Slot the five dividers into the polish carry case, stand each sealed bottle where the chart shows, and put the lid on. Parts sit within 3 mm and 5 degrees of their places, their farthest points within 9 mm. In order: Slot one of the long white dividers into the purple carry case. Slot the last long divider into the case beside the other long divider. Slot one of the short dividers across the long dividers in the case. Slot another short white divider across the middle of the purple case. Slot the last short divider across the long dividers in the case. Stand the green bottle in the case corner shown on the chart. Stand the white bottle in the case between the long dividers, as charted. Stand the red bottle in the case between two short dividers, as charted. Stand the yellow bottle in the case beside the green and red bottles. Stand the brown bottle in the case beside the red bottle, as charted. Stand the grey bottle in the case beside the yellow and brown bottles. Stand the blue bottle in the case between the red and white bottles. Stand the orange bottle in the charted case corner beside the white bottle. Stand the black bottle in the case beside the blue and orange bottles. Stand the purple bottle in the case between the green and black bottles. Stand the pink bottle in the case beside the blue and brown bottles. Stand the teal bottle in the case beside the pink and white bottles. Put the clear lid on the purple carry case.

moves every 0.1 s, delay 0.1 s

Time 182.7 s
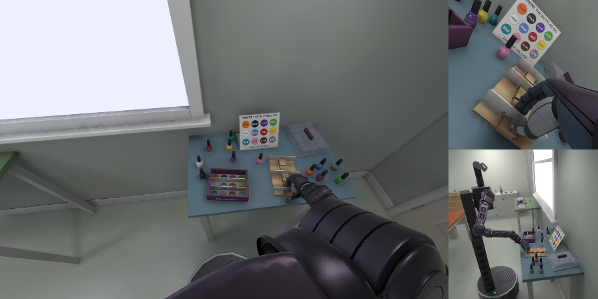C553 R567670328500600508501492600015t513525604i520553605m506553605r492534556l482533550e588602242

hold
Rt500505500i500496500m499495500
hold
Ri500495500m500495500
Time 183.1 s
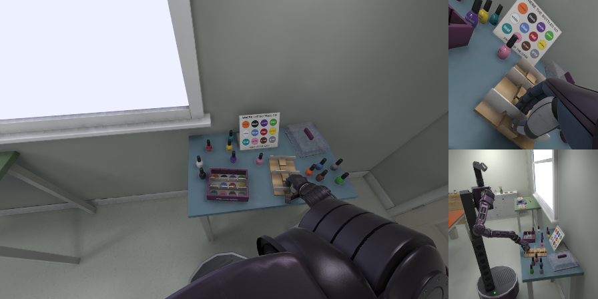C553 R567670328500600508501492600011t513527604i520551605m505550605r492534556l482533550e588603243

Rt500504500i500495500m500495500
Rt500504500i500495500m500495500
Rt500504500i500495500m500495500
Rt500503499i499499499m500498499
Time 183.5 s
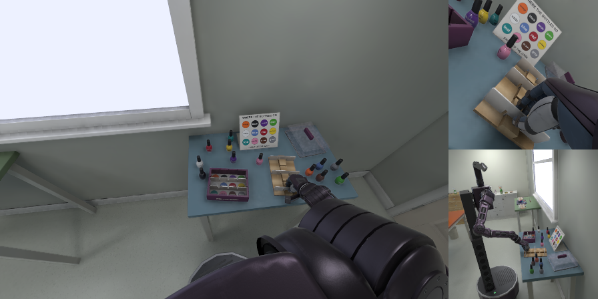C553 R567670328500600508501492600002t513531605i520546606m505545606r492534556l482533550e588603243

Rt501510496i499496498m500496497r500500498l500500499
Rt502516493i498494497m499493495l500500498
Rt502517493i498492497m499492495r500500497
R499499500m499491496l501500498
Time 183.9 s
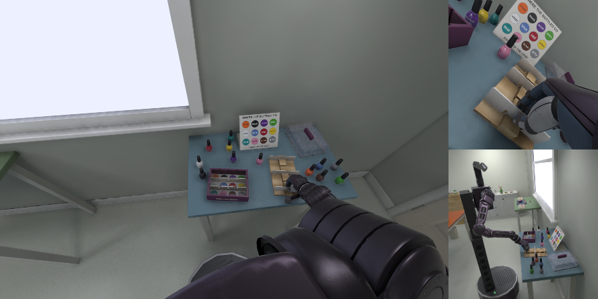C553 R567670328500600508501492600000t513533604i520545605m505544605r492534554l482533549e588602243

R499495500r500500498l501500498
R499490500r500500498
R499486500r500500498l500500498
R499483500
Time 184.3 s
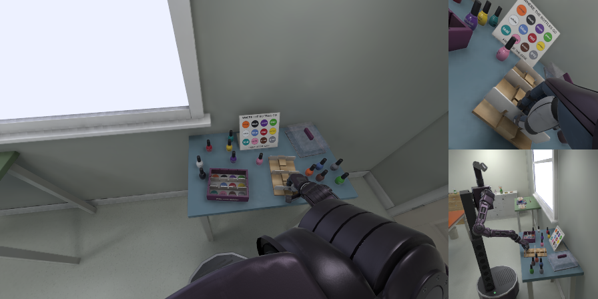C553 R567667328500600508501492600000t513533604i519545605m505544606r492534552l483533547e588602242

R497476500500498500500r499500498l500500498
R494471501500495500500
R488470502500489500500r500500498l500501498
R480474503500484501500
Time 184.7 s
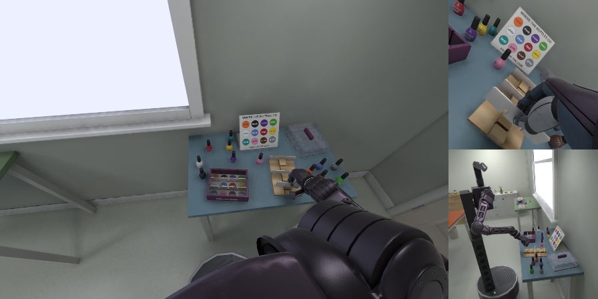C553 R566659328500600508498492600000t513533604i519545605m505544605r492534550l482533545e593597242

R473480503499481501500
R468487503499481500500m499492495r500501499l500501499
R465492503500480500500e510483532
R465495503500480501500
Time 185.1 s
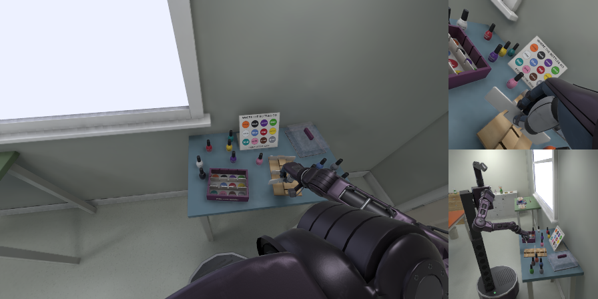C553 R554650329497600507471492595000t513533604i519545605m505544605r492534548l482534543e599587251

R465498504499481501500
R465499504499481501500t501516493r499501499
R464499504500480501500
R464499503500480501500
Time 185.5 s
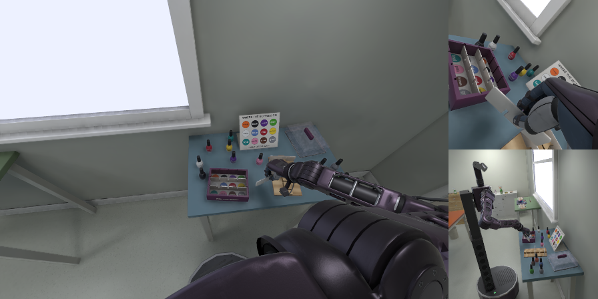C553 R542649330495600505449493585000t513533604i519545605m504544605r492535548l482535543e601582265

R464499503499481501500
R464498503499481501500
R465498503499480501500
R465498503500480501500
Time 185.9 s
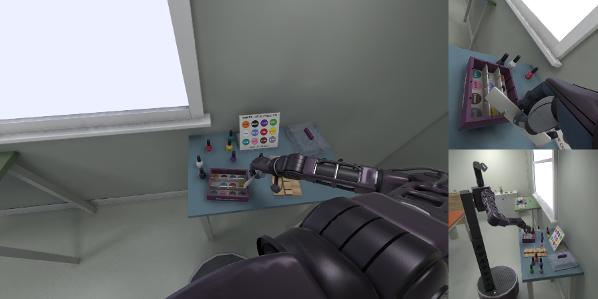C553 R526649331493600503425493565000t512533604i519545605m504544605r491535547l482535543e598579281

R465499504500481501500
R464499503500481501500
R464499503499480501500
R464499502499480501500
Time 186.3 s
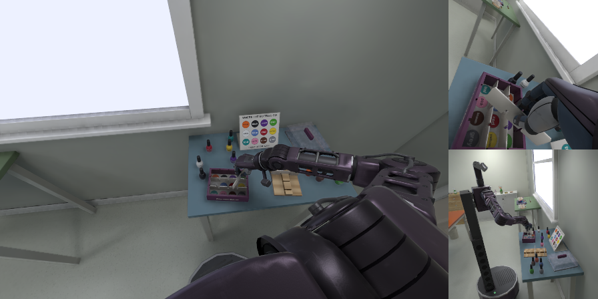C553 R512649332491600500410492543000t512533604i519545605m504544605r491535547l482535543e592582292

R464501503500480501500
R465505502500481500500
R468510502500482500500
R473515501500485501500
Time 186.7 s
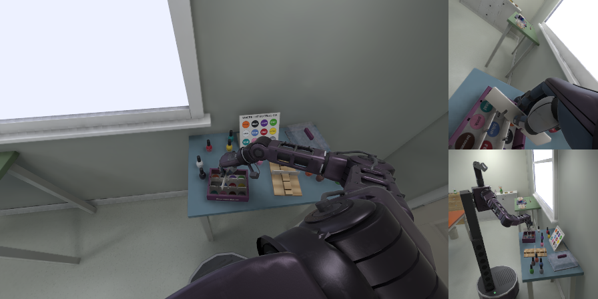C553 R498650333491600497402492516000t512533604i519545605m504544605r491535547l482535543e581590299

R483516501500491501500t500516494i498491496m501493496r500501500
R492514500500496500500
R498508499
hold
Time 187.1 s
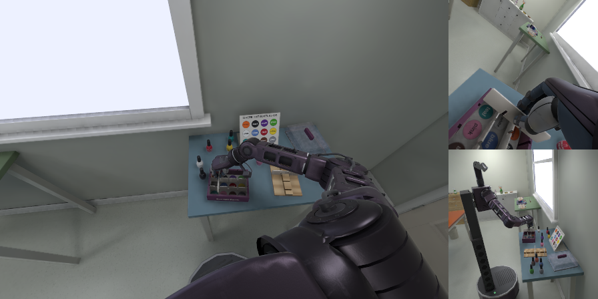C553 R492656334491599495400491505000t512533604i519544605m506544605r491536547l482535543e572597301

R500501499
Ri499493497m498492496
hold
R499500499500501500500
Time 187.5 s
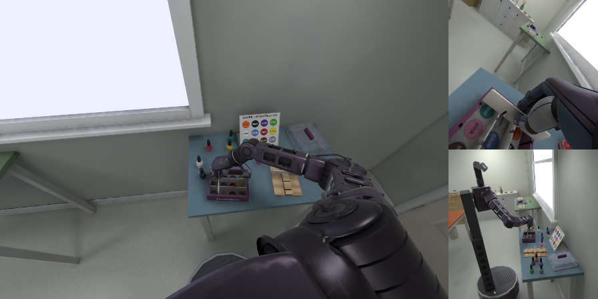C553 R492657334491600495400491505000t512533604i519544605m506545605r491536547l482535543e572597301

R499502499500502500500
R499505499501502500500
R500506499501502500500
R500504499500502500500
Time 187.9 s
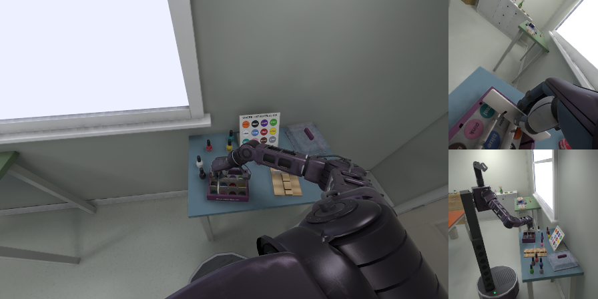C553 R492658334491600496401491507000t511533604i519544605m505545605r491536547l482535543e571598301

hold
hold
Rt502516493m499491495
hold
R499500499
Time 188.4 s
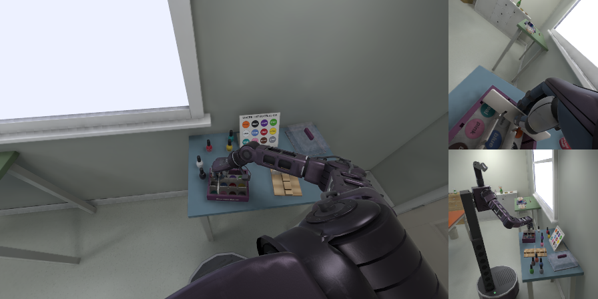C553 R492659334491599496401491508000t512533604i519544605m505545605r491536547l482535543e572598300

R499503500
R499506500
R499506499502500500500
R499504499504500500500
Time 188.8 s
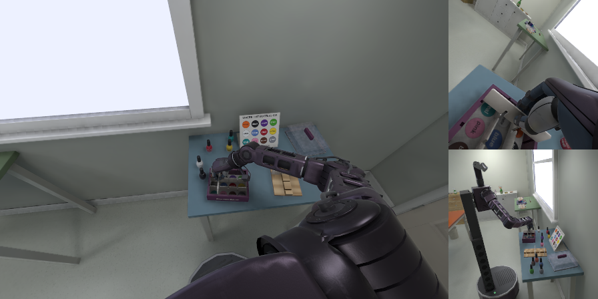C553 R492660334491599496401491508000t512533604i520544605m504544605r491536547l482535543e571599300

R500504498
R500504498502500499500
R499502499
R499501499501500500500
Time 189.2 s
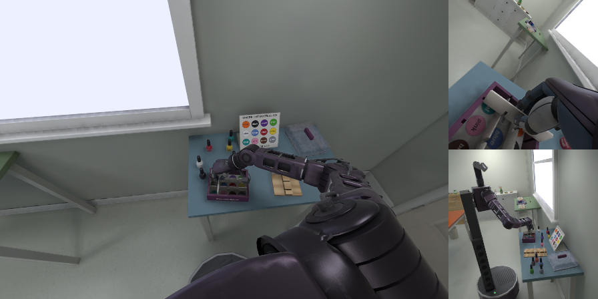C553 R492662334491600500401491508000t512533604i520544605m504544605r491536547l482535543e571600300

hold
hold
R499497499
R499493499
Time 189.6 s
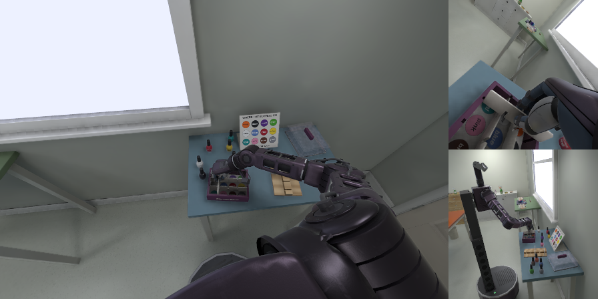C553 R492662334491600501401491508000t512533604i520544605m504544605r491536547l482535543e571600299

R499489500
R499488500
R499492499
hold
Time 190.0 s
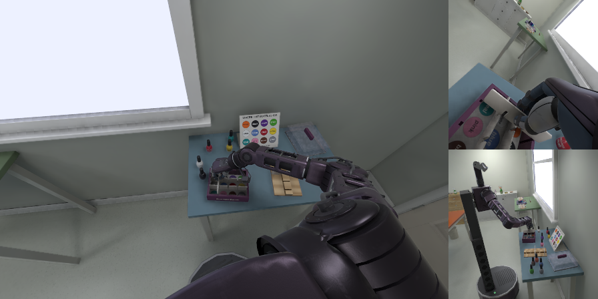C553 R492658334491600501401491508000t512533604i520544605m504544605r491536547l482535543e572598300

hold
hold
R500503500494498500500
R500505500489496501500m501492497
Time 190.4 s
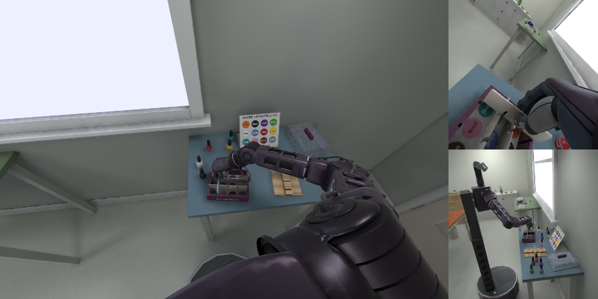C553 R492658334491600500401491508000t512533604i520544605m504544605r491536547l482535543e573598300

R499503500491497501500
hold
hold
hold
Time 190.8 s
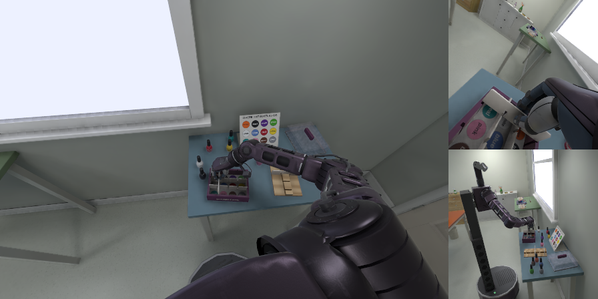C553 R492659334490599490401491505000t512533604i520544605m506544606r491536547l482535543e570599301

hold
hold
R499500498t502516494m498491495
hold
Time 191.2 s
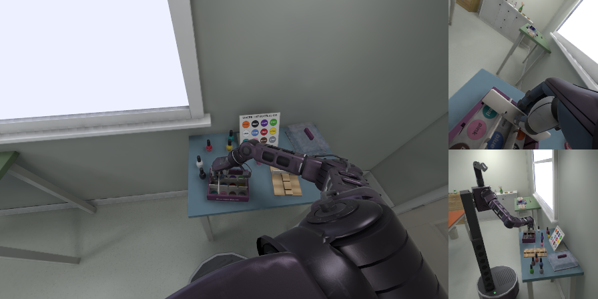C553 R492659334490599490401491505000t512533604i520544605m506545606r491536547l482535543e570599301

R499499499
hold
hold
hold
R499503499503500501500
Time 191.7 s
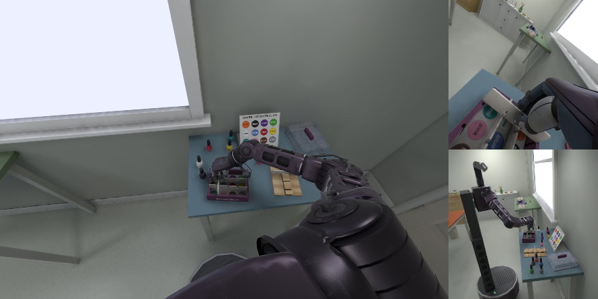C553 R492659333490599490401491505000t512533604i520544605m505544605r491536547l482535543e570599301

R499506499506501502500
R500506499507501501500
R500504500506500500500
R499503499504500500500
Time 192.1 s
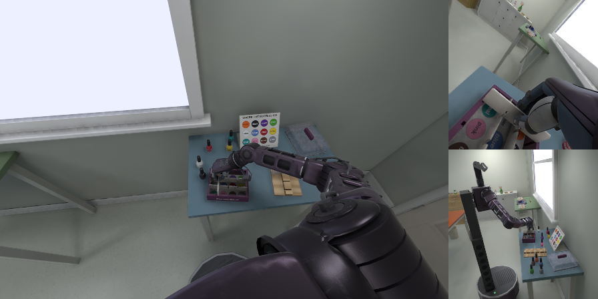C553 R492661334489599495401489505000t512533604i520544605m505544605r491536547l482535543e571599300

R499503499503500500500
hold
R500502499
hold
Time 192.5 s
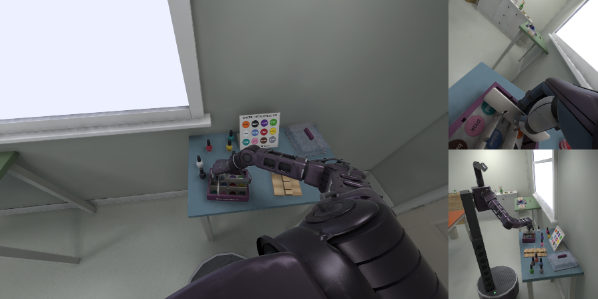C553 R492662334489599501401488505000t512533604i520544605m505544605r491536547l482535543e571600299

hold
hold
R499507499501500499500
R499512499
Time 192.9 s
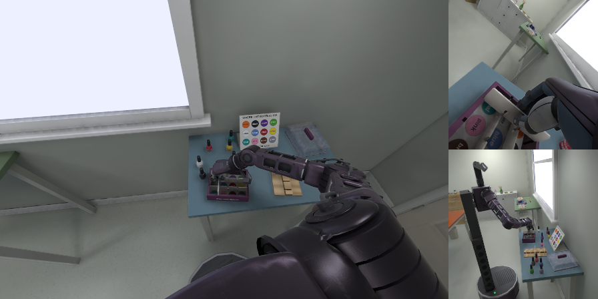C553 R492662334489599501401489505000t512533604i520544605m505544605r491536547l482535543e572600299

R499515499501500499500
R500516500
R500515500
R499513500
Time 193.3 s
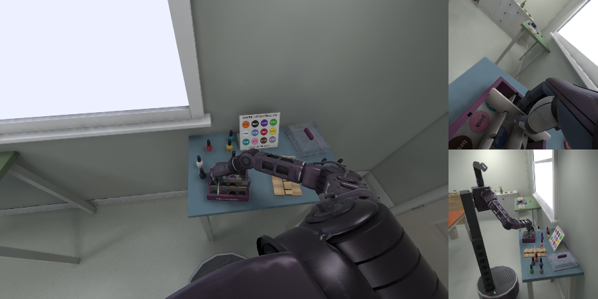C553 R492667334490599502401489504000t512533604i520544605m505544605r491536547l482535543e570602299

R499510499
R500507500
R499505500
hold
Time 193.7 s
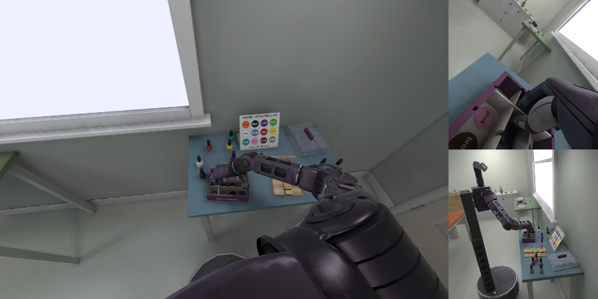C553 R492670334490599502401489504000t512533604i520544605m505544605r491536547l482535543e568603298

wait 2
Rt501508497i499496499m500495498
Rt500501500i500500501m500499500
Rt500498500i500502500m500502500
Rt500496500i500504500m500504500
Rt500495500i500507500m500507500r500500501l500500501
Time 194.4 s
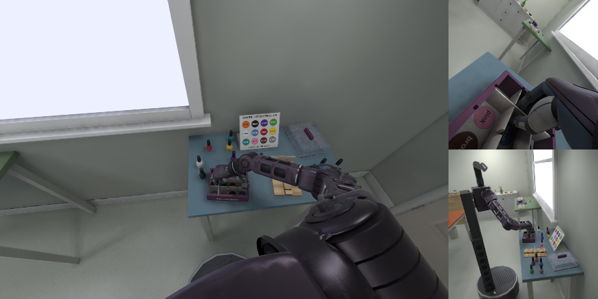C553 R492671334490599502401490504001t512532604i520545606m505545606r491536547l482535543e568604298

Rt501495500i500506500m500506500r500499504l501498502
Rt501498500r500499503l500498504
Ri500501500r500499505l500499503
R500495499t500499500i500501500m500501500r500500503l500500502
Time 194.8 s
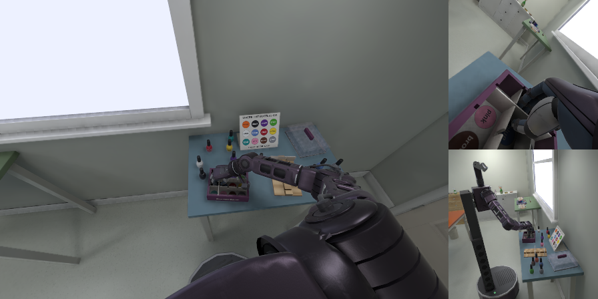C553 R492671334490599502401490504012t512527604i520552605m505552606r491535549l482534544e568604297

R500489499r500500503l500500501
R501481500500501500500l500500501
R503472501500503500500l500500501
R509469501500508500500r500500501l501500501
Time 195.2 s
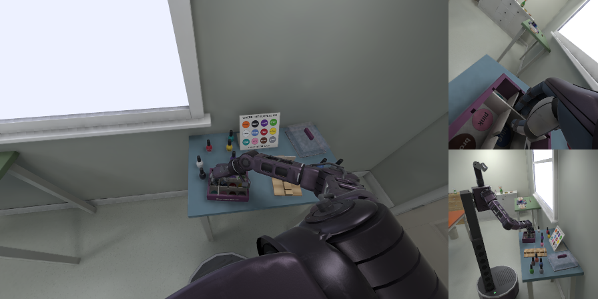C553 R492667334490599502401490505014t513526604i520553605m505553606r492535554l482533547e570602298

R518473502500514500500l501500501
R526480503500518500500r500499501l501500501
R531487505500520500500l500500502
R533492505499520500500
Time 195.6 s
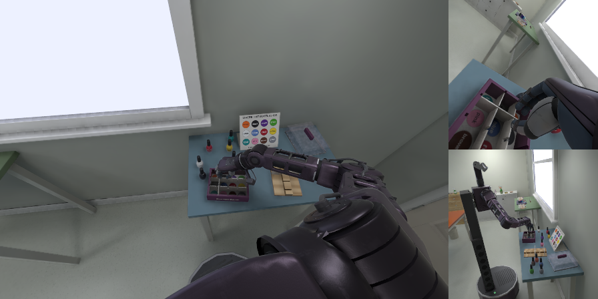C553 R499656335490599504403490522015t513526604i520553605m505553606r492535555l482533549e579595296

R533496505499520500500
R534498505499520500500
R534498505500519500500
R534498505500520500500
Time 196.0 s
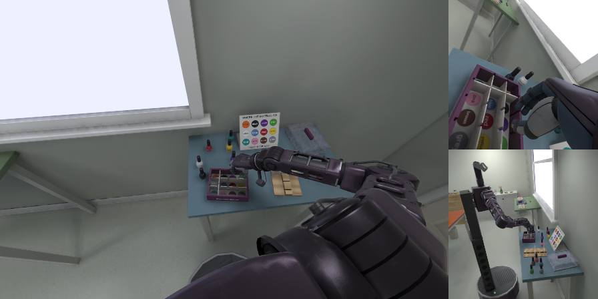C553 R513654337492599506413490549015t513526604i520553605m505553606r492534555l482533550e589589290

R533498505500520499500
R534499506499520499500
R534499506499520500500e509502476
R534499506500520500500
